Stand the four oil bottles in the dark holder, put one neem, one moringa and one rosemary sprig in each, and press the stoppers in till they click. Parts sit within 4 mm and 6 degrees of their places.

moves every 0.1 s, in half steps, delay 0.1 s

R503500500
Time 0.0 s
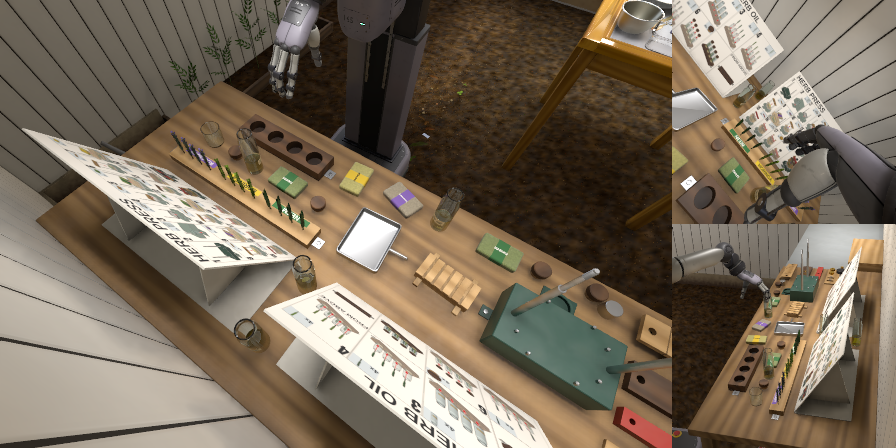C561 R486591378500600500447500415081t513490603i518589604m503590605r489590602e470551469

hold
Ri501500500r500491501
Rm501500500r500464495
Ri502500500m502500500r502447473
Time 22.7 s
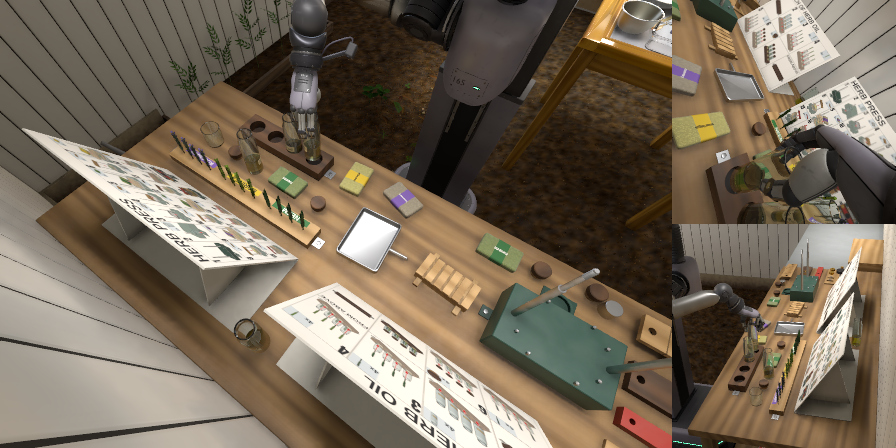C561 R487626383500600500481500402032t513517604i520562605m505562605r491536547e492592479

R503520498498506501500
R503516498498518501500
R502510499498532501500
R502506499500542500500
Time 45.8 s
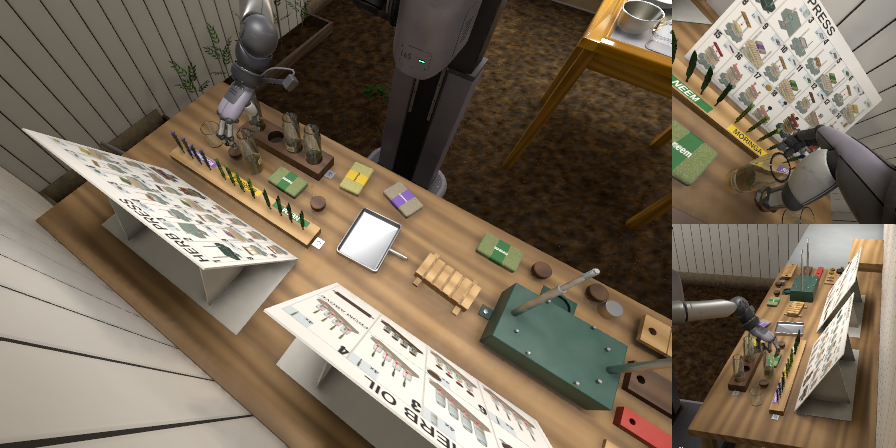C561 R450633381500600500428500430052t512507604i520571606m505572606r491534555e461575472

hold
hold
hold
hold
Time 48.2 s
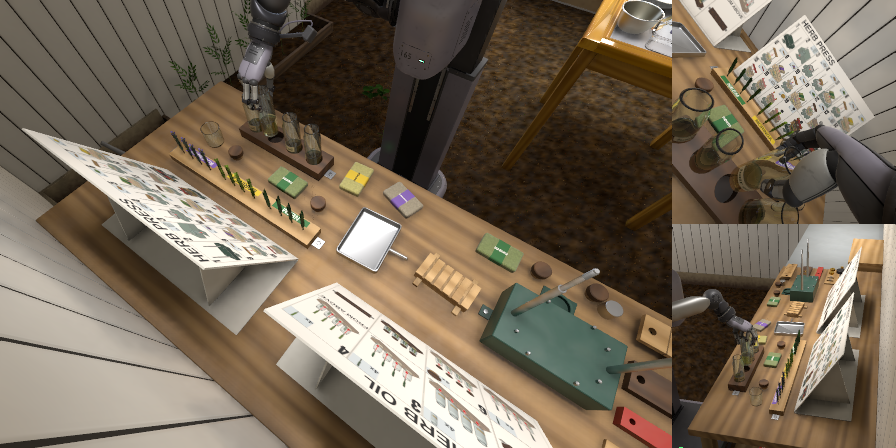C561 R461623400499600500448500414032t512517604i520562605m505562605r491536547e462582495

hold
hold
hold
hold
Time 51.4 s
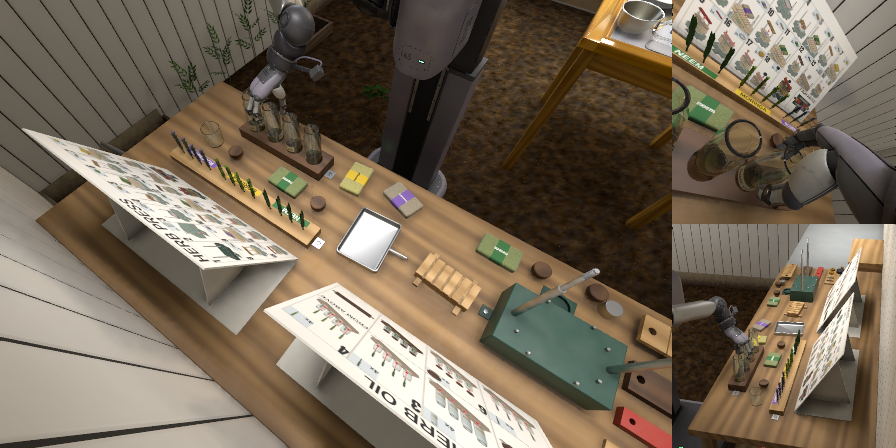C561 R462634401500600500413500451047t512510605i520569606m505569605r491535550e461578485

Rt500501500r500499504
R502498499
R502494499
R502476499
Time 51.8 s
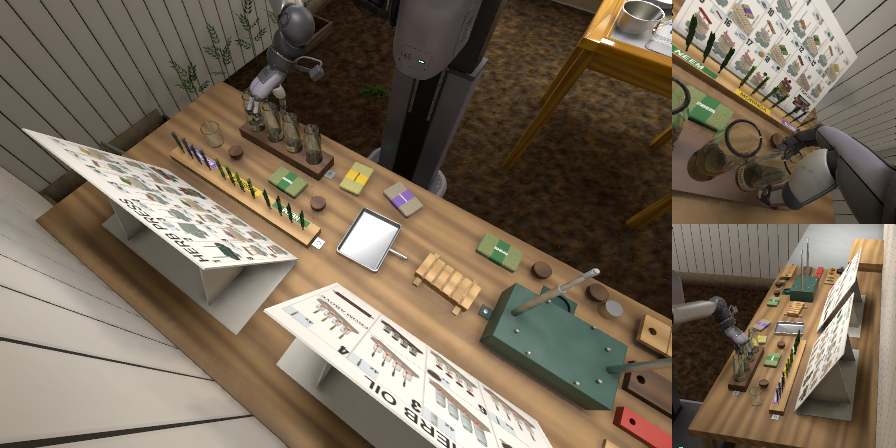C561 R462634401500600500413500451046t512510605i520569606m505569605r491534555e461578485

R502452499
R503418498
R505398491500498500500
R515410458500492500500
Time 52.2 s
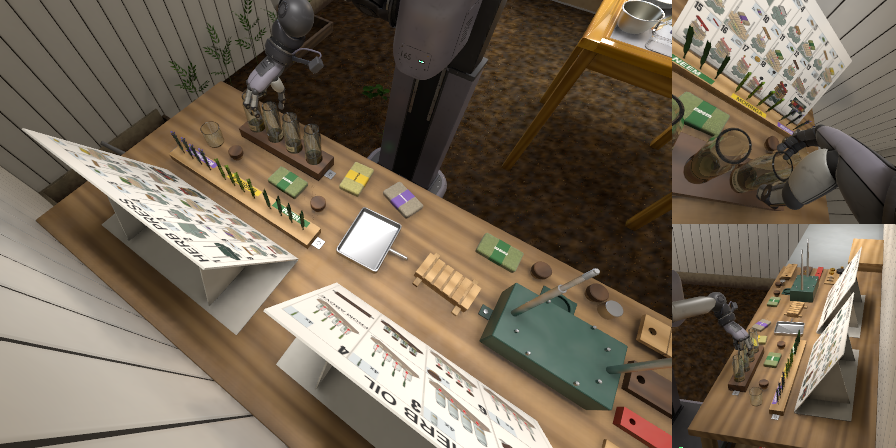C561 R462628401500600500413500451046t512510605i520569606m505569605r491534555e462576485

R527442421500484500500
R536478390500478500500e513460403
R542502375500476500500e514472388
R543514370500476500500
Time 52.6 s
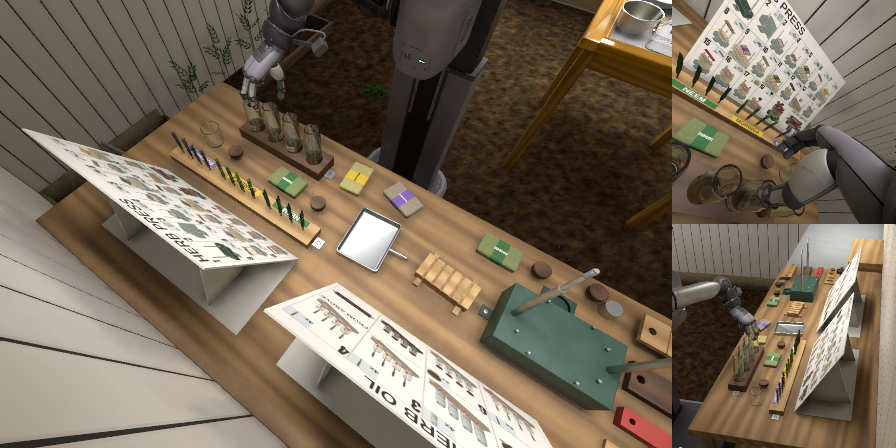C561 R465616391500600500416500445046t512510605i520569606m505569605r491534555e465568477

R543520370498476501500
R544520369498476501500
R544522369497474500500
R543520367497474500500
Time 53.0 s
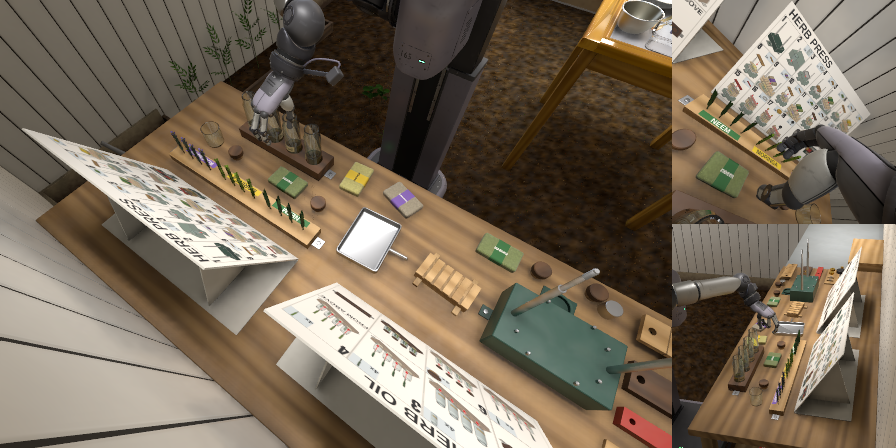C561 R472619370500600501424501435046t512510605i520569606m505569605r491534555e468565457

R541522368497474500500
R541520374498474501500
R538522384498474501500
R531526407498480501500
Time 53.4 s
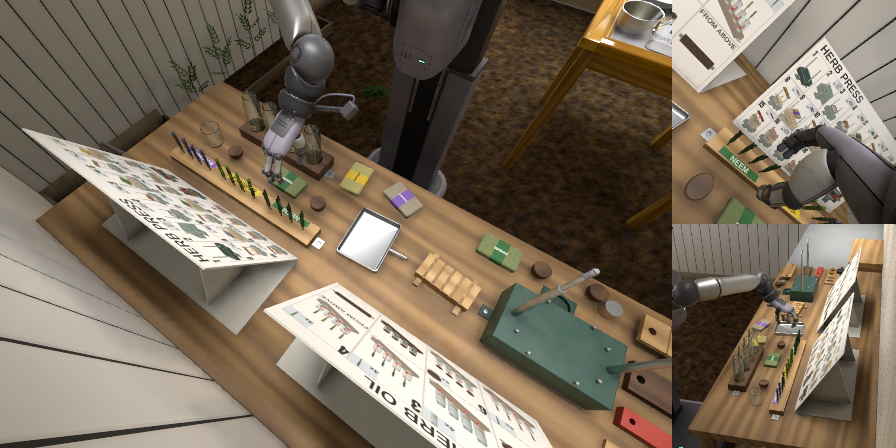C561 R478623348501600501435501424046t512510605i520569606m505569605r491534555e475569439

R522528431
R513522462
hold
hold
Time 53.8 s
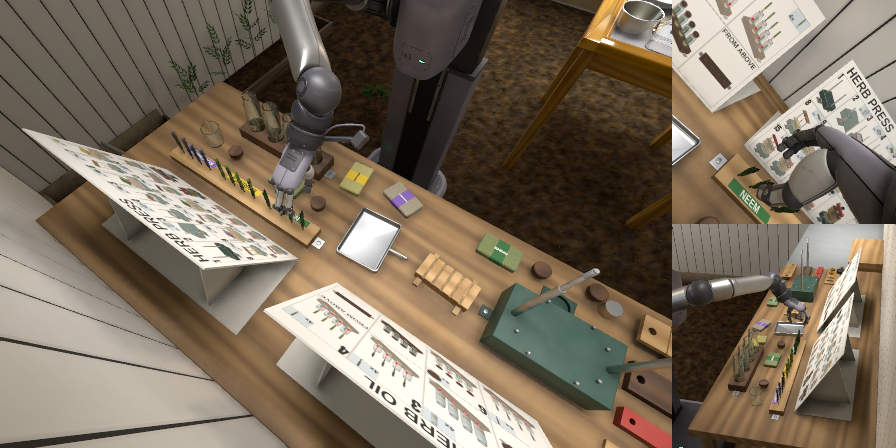C561 R483627335500600501442501419046t512510605i520569606m505569605r491534555e481574428

hold
hold
hold
R500510500t500504500i500496500m500496500
R500524500t500512500i500488500m500488500
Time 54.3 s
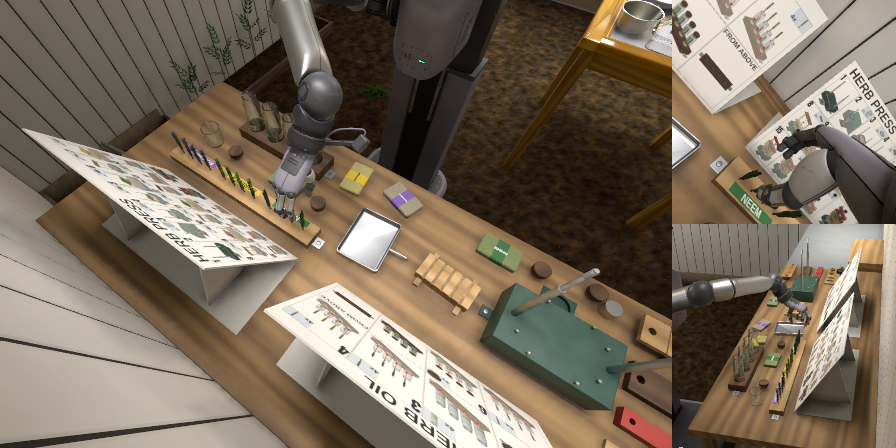C561 R483628334500600500442500419044t512511605i520568606m505568605r491534555e481575427

R501534502i500488500m500488500
R503538500t501503499i500498499m500498499
R503536500t501512497i499494498m500494498r500500499
R503534500t501500500i500498500m500499500r501500500
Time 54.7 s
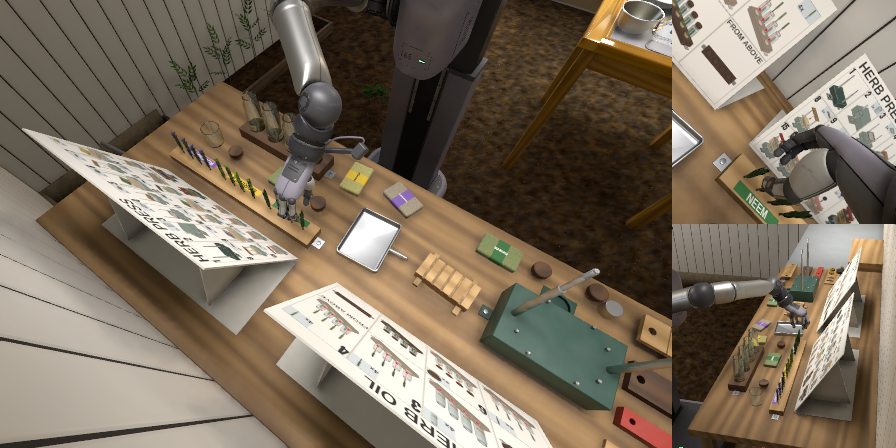C561 R483633334500600500442500419026t513520604i520559605m505559605r491534555e481576427

R501524502t501509498i499493499m500493499r500500499
Rt501516495i499490498m499491497r500500498
Rt500501500i500499500m500499500r500500501
Rt500505499i500498500m500498500r500500499
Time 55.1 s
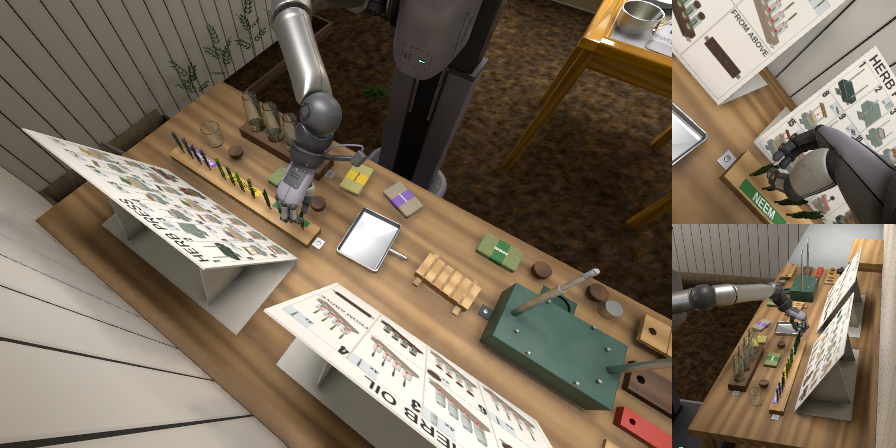C561 R483637334500600500442500419004t514533601i519550604m505550603r492534554e480578426

Rt499488504i501506502m500506503r500500502
R503498500t499492502m500504501r500500501
Rm500504501
Ri500501500
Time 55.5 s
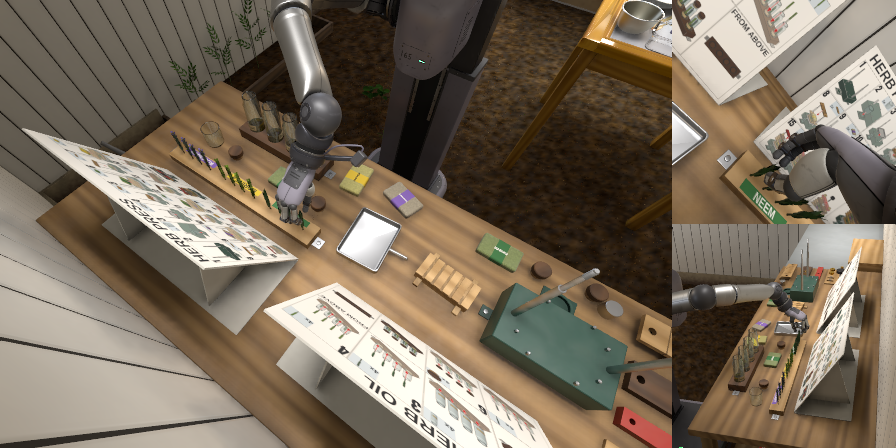C561 R483637334500600500442500419018t513524604i520555606m505555605r492534555e480578426

Rt500505500i500494499m500495500
Rt500505500m500495500
Ri500495500m500495500
Rt500504500i500496500m500495500
